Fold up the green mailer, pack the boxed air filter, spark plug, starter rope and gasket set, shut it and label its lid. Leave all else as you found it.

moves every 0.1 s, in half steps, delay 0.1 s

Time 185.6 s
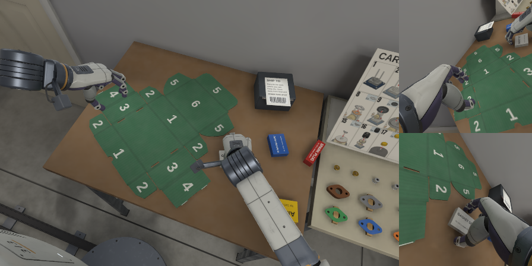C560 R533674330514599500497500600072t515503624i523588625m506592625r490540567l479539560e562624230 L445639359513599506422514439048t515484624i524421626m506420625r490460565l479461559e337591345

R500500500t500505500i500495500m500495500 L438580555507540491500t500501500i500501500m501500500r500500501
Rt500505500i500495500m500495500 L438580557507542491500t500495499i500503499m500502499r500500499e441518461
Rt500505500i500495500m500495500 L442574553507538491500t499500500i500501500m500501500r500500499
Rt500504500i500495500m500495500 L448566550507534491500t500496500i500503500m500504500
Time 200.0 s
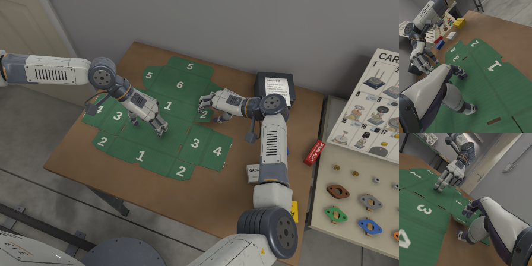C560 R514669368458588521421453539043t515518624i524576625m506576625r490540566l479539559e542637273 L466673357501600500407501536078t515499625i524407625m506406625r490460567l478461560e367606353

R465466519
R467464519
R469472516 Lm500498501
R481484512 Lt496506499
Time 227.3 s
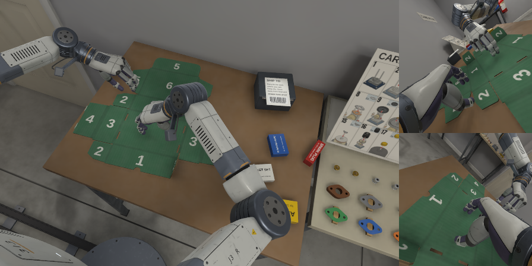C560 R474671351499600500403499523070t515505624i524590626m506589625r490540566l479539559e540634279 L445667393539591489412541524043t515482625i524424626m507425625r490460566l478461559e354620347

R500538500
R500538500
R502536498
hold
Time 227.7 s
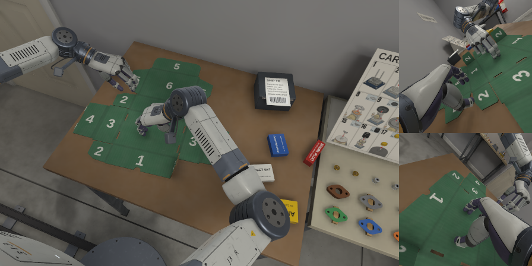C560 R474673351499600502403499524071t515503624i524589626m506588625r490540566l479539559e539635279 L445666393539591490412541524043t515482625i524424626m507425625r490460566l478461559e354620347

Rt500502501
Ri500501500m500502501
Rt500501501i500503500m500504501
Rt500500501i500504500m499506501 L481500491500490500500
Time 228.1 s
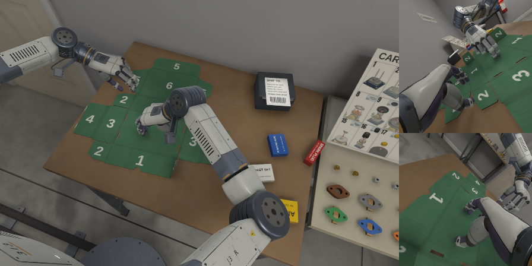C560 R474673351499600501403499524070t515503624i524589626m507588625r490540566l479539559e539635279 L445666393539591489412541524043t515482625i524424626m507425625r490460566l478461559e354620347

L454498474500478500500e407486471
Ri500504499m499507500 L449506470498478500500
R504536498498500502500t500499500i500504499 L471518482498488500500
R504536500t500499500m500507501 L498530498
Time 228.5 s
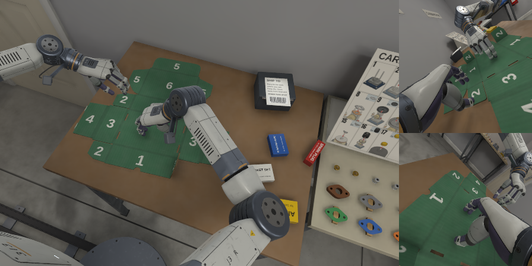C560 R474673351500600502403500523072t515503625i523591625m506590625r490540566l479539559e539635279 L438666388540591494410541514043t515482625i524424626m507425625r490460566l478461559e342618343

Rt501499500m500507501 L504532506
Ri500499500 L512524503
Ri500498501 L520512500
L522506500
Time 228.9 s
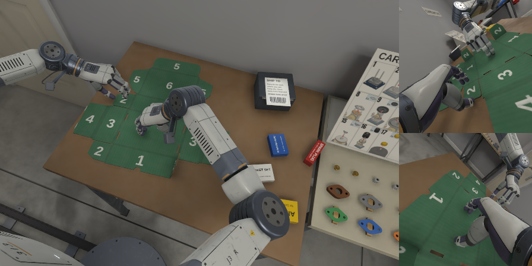C560 R474673351500600502403500524074t515503625i524593625m506590625r490540566l479539559e539635279 L439671388540591494410541513043t515482625i524424626m507425625r490460566l478461559e341620342

Rm500508502 L514506501
L510496501498500498500
Ri500499500 L510478501498500496500
Rt500499500i500498500 L514462501498500494500t500496500
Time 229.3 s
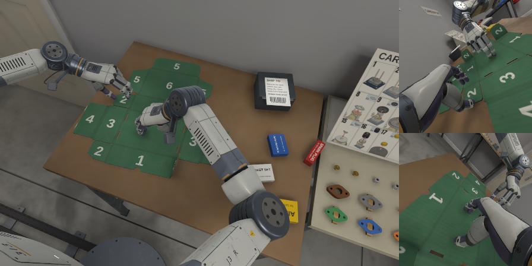C560 R474673351500600502403499524074t515502625i524592626m507591625r490540566l479539559e539635279 L441669387541591494410541513048t514487625i524424626m507425625r490460566l478461559e342620343

Ri500499500 L518454501500500494500t501494499
Rm499508501 L526456498500502494500t501492499e503482508
L534460497498502494500t501490499
Rm499509501 L542468495498500494500t501489499
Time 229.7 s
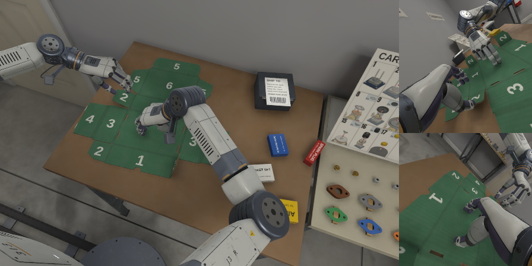C560 R474673351500600502403499524074t515502624i524591626m506591625r490540566l479539559e539635279 L444659387544590494411544513048t515488624i524424626m507425625r490460566l478461559e342617344

L546478492498500494500t501489499
L522494498t501488499
L487514507t501491499
Rt500498500m500509501 L451524518
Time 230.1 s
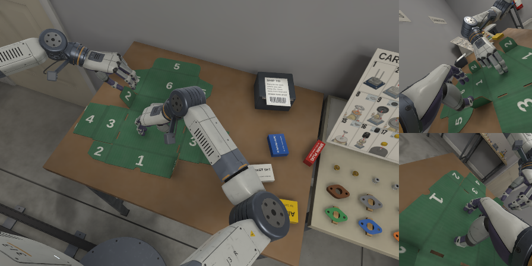C560 R474673351500600502403499524073t515503624i524591626m506591625r490540566l479539559e539635279 L448656385545589493412546513038t515477623i524424626m507425625r490460566l478461559e344616345

L439526519t500500501e469506482
L447534518t500504501e475508484
L465550513t499506501e489516489
Rt500497500 L483548509t500506501e497520492
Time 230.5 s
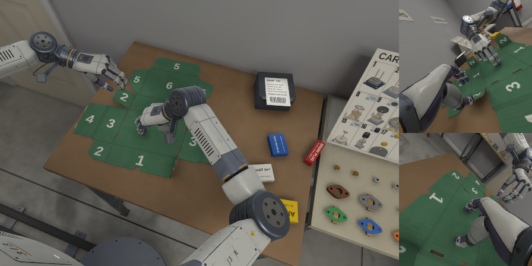C560 R474673351500600502403499524074t515503624i524591626m506592625r490540566l479539559e539635279 L437662388546589493412547513039t515478624i524424626m507425625r490460566l478461559e338619342

Ri500501500 Lt500504500e500514494
Rm499509501 L500508506
L502504506500500500500
hold
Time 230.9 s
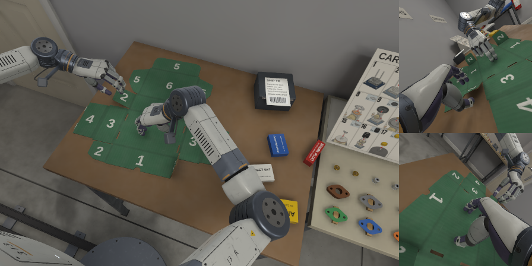C560 R474673351500600502403499524074t515503624i524592626m506592625r490540566l479539559e539635279 L436665388546588493412547513043t515482624i524424626m507425625r490460566l478461559e338621341

hold
Rt499496500
hold
L502504506
L503506508
Rt500496499
Rt500502500i500499500m500500501
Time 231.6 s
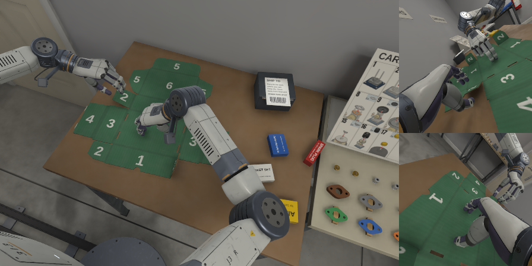C560 R474673351500600502403499524075t515502625i524592626m506592625r490540566l479539559e539635279 L436665389546588493413547513043t515482624i524424626m507425625r490460566l478461559e339621341

Rt500507500i500497500m500495500r500500498l500500498
Rt500510501i500496500m500494500r500500497 L502504506
Rt500507501i500497500m500496500r500500497l500500497
Rt500505501i500498500r500500497 L508514503
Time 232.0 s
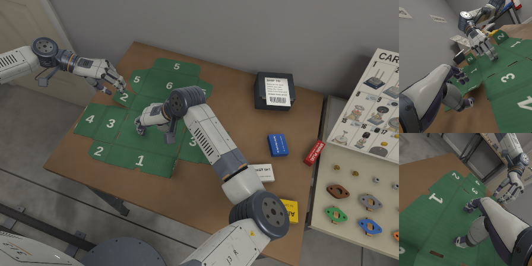C560 R473673351500600502403499524075t515502624i524591625m506592625r490540564l479539558e539635279 L436666389546588493413547513043t515482624i524424626m507425625r490460566l478461559e339621341

Rt500504500i500499500m500497500l500500498 L514528501
Rm500498500r500501499l500501499 L526530498e516510505
Rt500503500 L540516495e521504508
Rm500498501r500501501l500500501 L546494494e519494511
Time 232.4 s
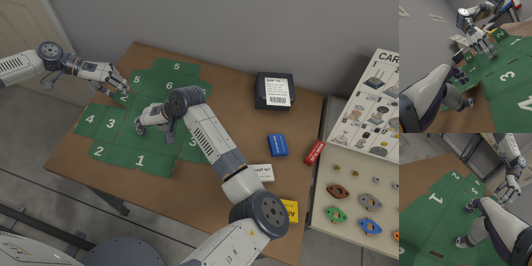C560 R473673351499600501403499524075t515501624i524591625m506593625r490540561l479540555e539635279 L439669388546588493413547513043t515482624i524424626m507425625r490460566l478461559e341623341

Rt500502501r500500502 L542474495e515488511
Ri500500501m500498501l500499502 L538464497e511484511
L540464495e513484511
Rr500500501 L546474494498500498500e517492509
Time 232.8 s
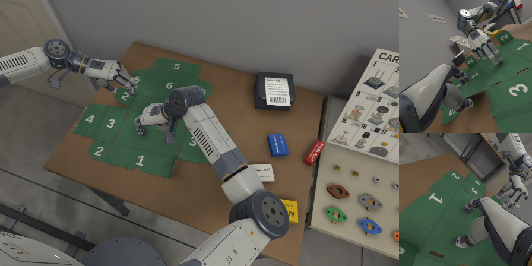C560 R474673351499600502403499524075t515502624i524591626m506592625r490541563l478539557e539635279 L448663386546588493412547513044t515483624i524424626m507425625r490460566l478461559e345620344

Rl501500501 L550482492498500494500e523498510
Rt500503500i500499499 L553492490t500498500
Rt500505500m500497500r500500499l500500499 L554504492500500496500
Ri500498500r499500498l500501498 L554516492t500497500
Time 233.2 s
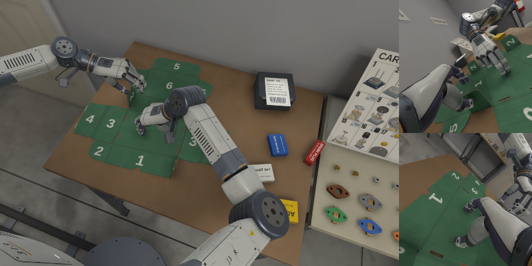C560 R474673351499600501403499524075t515502624i524591625m506593625r490541564l479539558e539635279 L456660384548587492414549513045t515484624i524424626m507425625r490460566l478461559e348620346

Rt500504501 L550530492500500498500
Ri500499501m500498501 L544538493t500497500
Rt500503501i500499500 L534548497
Rr500500501l500499501 L522540500t500498500
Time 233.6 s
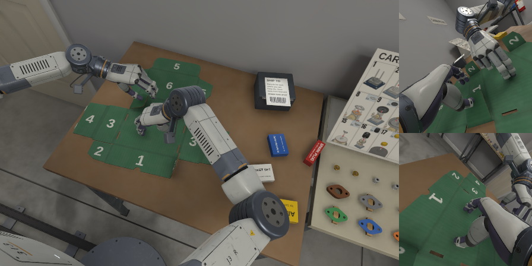C560 R474673351499600502403499524075t515502624i524591626m507593625r490541562l479540556e539635279 L465666382549587493414550513042t515482624i524424626m507425625r490460566l478461559e356624346

Rt500502500 L512524501
Rr500500502 L498500504
Rt500502500l501500501 L489484507e484482503
L475470512t500501500
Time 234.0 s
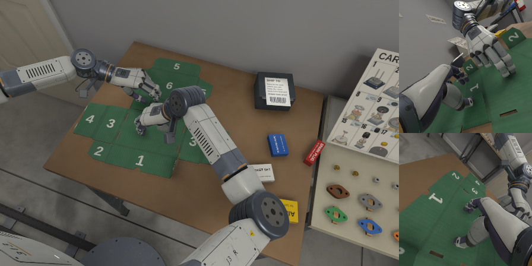C560 R473673351499600502403499524075t515501624i524591625m507592625r490540564l478539557e539635279 L466667382549587493414550513041t515480624i524424626m507425625r490460566l478461559e357626346

Ri500500501 L465466515t500502500
Rm500499501 L461474513
Rr500500501l500500501 L457480515t500502500
Rt500501501 L458476501498500502500
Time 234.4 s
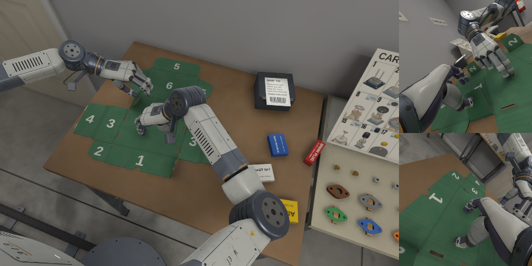C560 R474673351499600502403499524075t515502624i524591626m507593625r490540564l479539558e539635279 L459661384550587493414550513042t515481624i524424626m507425625r490460566l478461559e351622346

Ri500500499 L462462477498500504500
L462466451500500506500e434462483
L454488429500500506500e426468474
L447510418500500506500e423480464
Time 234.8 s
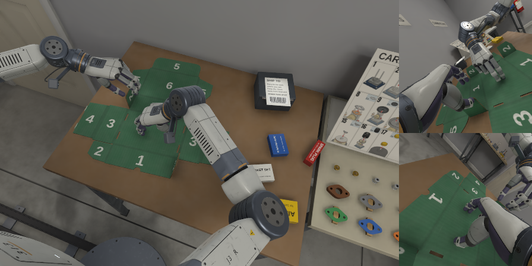C560 R473673351500600502403499524075t515501624i524591625m507592625r490540565l478539559e539635279 L450655377547588493413548513043t515482624i524424626m507425625r490460566l478461559e342617344

L445516414e422482458
L445516414498500504500
L447514416498500506500
L445516414498502506500
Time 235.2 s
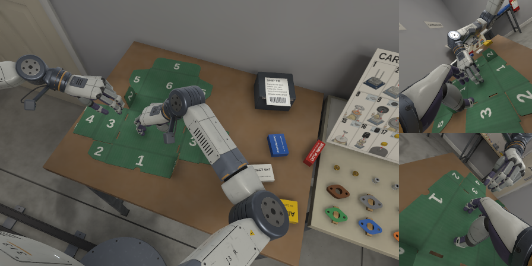C560 R473673351500600502403499524075t515501624i524591625m507592625r490540565l478539559e539635279 L439657360545589494412545513043t515482624i524424626m507425625r490460566l478461559e327612336

L445516414500502506500
L452530426500500506500
L461550441498500506500
L477552462
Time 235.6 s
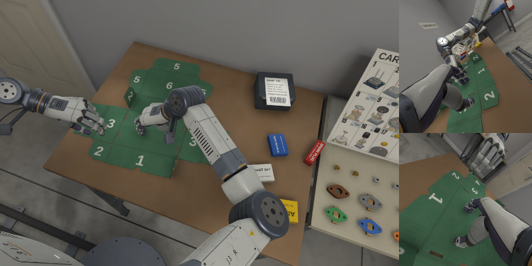C560 R473673351500600502403499524075t515501624i524591625m507592625r490540565l478539559e539635279 L429661344541591495410542513043t515482624i524424626m507425625r490460566l478461559e315609326

L491532485
hold
L502502506
hold
L502504504
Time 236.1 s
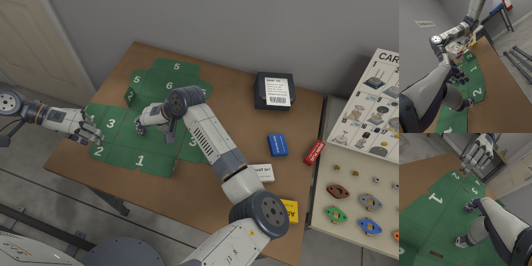C560 R473673351500600502403499524075t515501624i524591625m507592625r490540565l478539559e539635279 L426666340540591494410541513043t515482624i524424626m507425625r490460566l478461559e312610323

L502514504
L504524504e504502506
L504530504
L506528504
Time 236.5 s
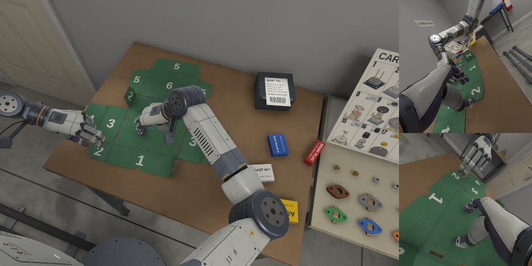C560 R473673351500600502403499524075t515501624i524591625m507592625r490540565l478539559e539635279 L427669340540591494410541513043t515482624i524424626m507425625r490460566l478461559e313611324

L514520501
L522510498500500500500
hold
L514504501
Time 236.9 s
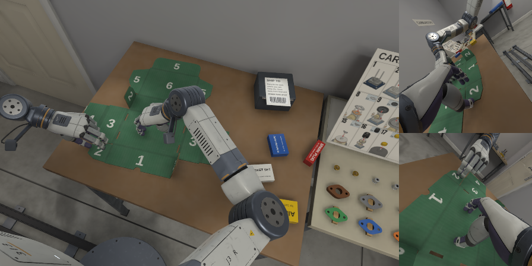C560 R473673351500600502403499524075t515501624i524591625m506592625r490540565l478539559e539635279 L428671339540591494410541513045t514484624i524424626m507425625r490460566l478461559e314612325

L512490501
L514472501498500496500t501497501
L518456501498500494500t501495500
L522452498499500492500t502492500
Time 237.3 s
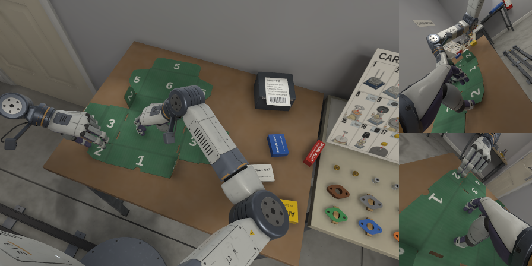C560 R473673351500600502403499524075t515501624i524591625m507592625r490540565l478539559e539635279 L430667339541591494410541513049t514488625i524424626m507425625r490460566l478461559e315611326

L530456496499500492500t502490500
L538464495t502488499
L546470494498500494500t502486499
L542480493498500494500t502484499
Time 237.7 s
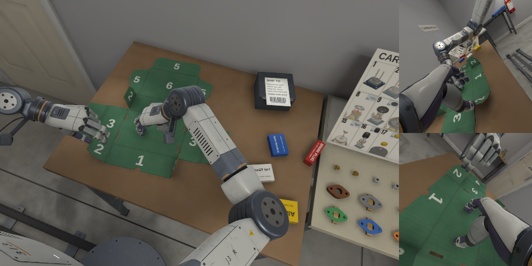C560 R473673351500600502403499524075t515501624i524591625m507592625r490540565l478539559e539635279 L435657338544590494411544513052t515491625i524424626m507425625r490460566l478461559e316609328

L510500501498500494500t502482498
L475518510t502484498
L447528516e465506459
L443528517t501499500e465500459
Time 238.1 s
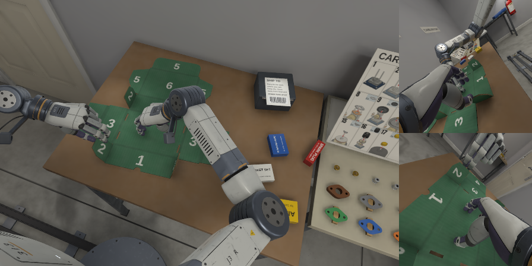C560 R473673351500600502403500524075t515502624i524591625m507592625r490540565l478539559e539635279 L432658339546589493412546513033t516472623i524424626m507425625r490460566l478461559e313609325

L455540516t499507501e478502472
L473550512t499510502
L489540507
hold
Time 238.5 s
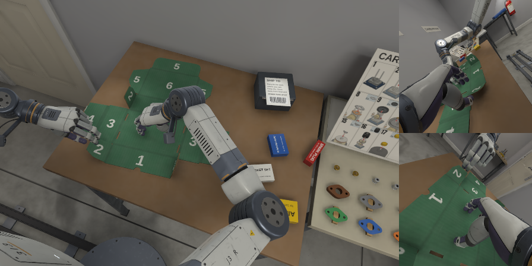C560 R473673351500600502403500524075t515502624i524591625m507592625r490540565l478539559e539635279 L425665340546588493413547512040t516479624i524424626m507425625r490460566l478461559e310610321

hold
hold
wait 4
L510518503
L518530501
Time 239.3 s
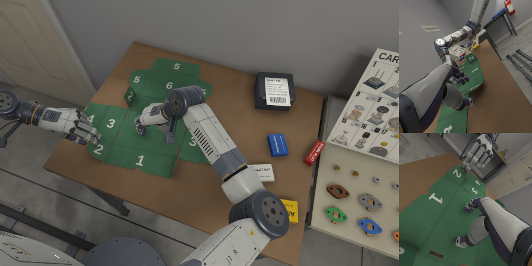C560 R473673351500600502403500524075t515501624i524591625m507592625r490540565l478539559e539635279 L425666340546588493413547512042t515482625i524424626m507425625r490460566l478461559e310611320

L534526495
L544504495
L546482492
L540468495
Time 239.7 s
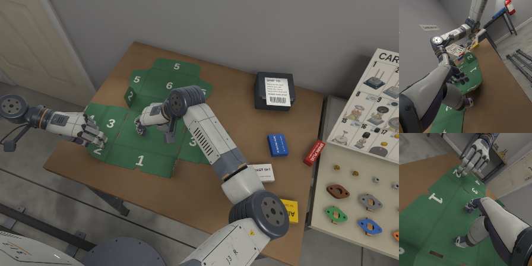C560 R473673351500600502403500524075t515501624i524591625m507592625r490540565l478539559e539635279 L430669339546588493413547512042t515482625i524424626m507425625r490460566l478461559e314614324

L538464495
L542466497
L548474494500500496500t499500499e528490530
L552484492500500494500e533494532
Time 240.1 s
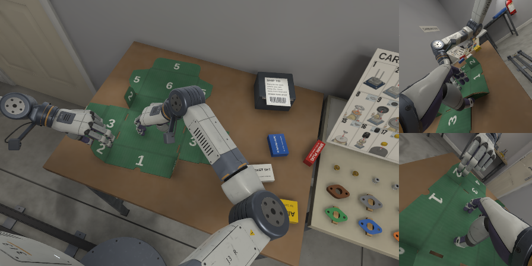C560 R473673351500600502403500524075t515501624i524591625m507592625r490540565l478539559e539635279 L437662337546588493413547512044t515483625i524424626m507425625r490460566l478461559e317612328

L554496492
L554506492498500496500t500498500
L552520492t500497500
L546532492
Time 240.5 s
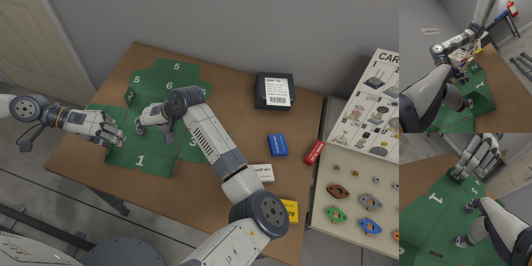C560 R473673351500600502403500524075t515501624i524591625m507592625r490540565l478539559e539635279 L448661335549587493414550512045t514484624i524424626m507425625r490460566l478461559e326612336

L540542495t501497500
L532542497t501497500
L518534501
hold
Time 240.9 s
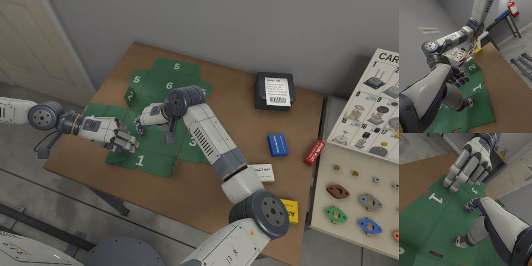C560 R473673351500600502403500524075t515501624i524591625m507592625r490540565l478539559e539635279 L454667333550587492414550512042t515482624i524424626m507425625r490460566l478461559e332615339

hold
L504506504t500502500
hold
Lt500503501
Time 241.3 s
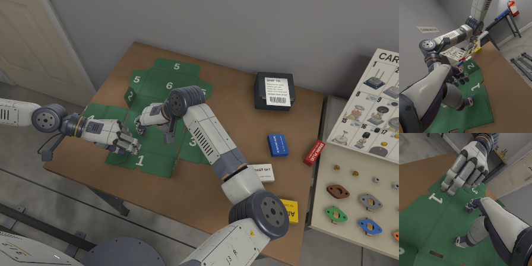C560 R473673351500600502403500524075t515501624i524591625m507592625r490540565l478539559e539635279 L455668333550587493414550512040t515479624i524424626m507425625r490460566l478461559e333615340

Lt500503501
L500498506500502502500t500497501i500505500m499505500
L495486508500504506500t500496500
L489474509503504512500t500495500i500506500m500505500e501444514
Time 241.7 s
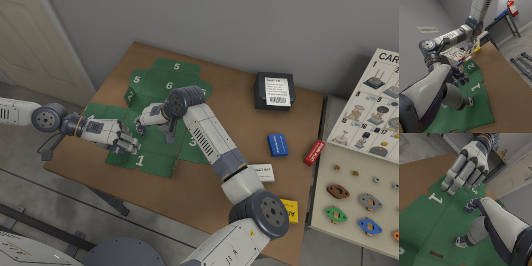C560 R473673351500600502403500524075t515501624i524591625m507592625r490540565l478539559e539635279 L455667333549587493414549513037t515479625i524427626m506427625r490460566l478461559e333615340

L481472510508504521500t499495500i500506500m500505500e512402525
L477476510512504527500i500506500m500505500
L473484512515504533500t500496500i500506500m500505500
L471492510517502535500t500495500i500506500m500505500e515424509
